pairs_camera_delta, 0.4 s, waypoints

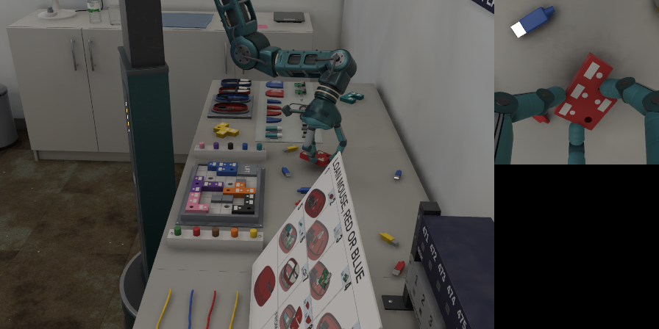R 190 -24 1412, 0 88 47, 68 -34 65, 46, tips 0 -22 150, 32 18 153, -31 18 153. Base. Camera 687, 0 -88 -47

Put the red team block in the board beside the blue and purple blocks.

position x=-32 y=-23 z=-31 rotation rx=+0.2 ry=+0.3 rz=+0.3 grip=-14 thumb thumb_x=+0 thumb_y=+2 thumb_z=-1 index index_x=-14 index_y=-8 index_z=-4 middle middle_x=+14 middle_y=-8 middle_z=-5 | base forward=+0 left=+0 turn_left=+0.1
